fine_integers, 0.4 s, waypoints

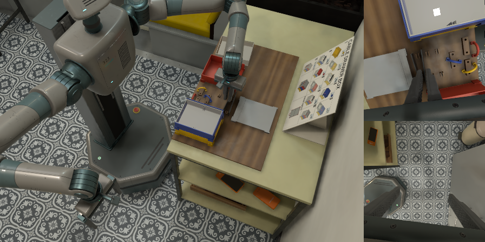R 442 -510 261, 0 0 -100, 0 -100 0, 128. L 549 212 80, 1 0 -100, -100 -7 -1, 11. Base. Camera 881 -627 1439, -29 40 -87, 85 52 -4
44194,-51017,26073,-31395,-5,28,12800,54859,21227,7975,-22898,21430,-41,1094,0,0,0

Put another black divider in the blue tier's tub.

44204,-51000,26079,-31394,-5,49,12800,54894,21173,3739,-22906,21429,-36,1094,-2,6,2
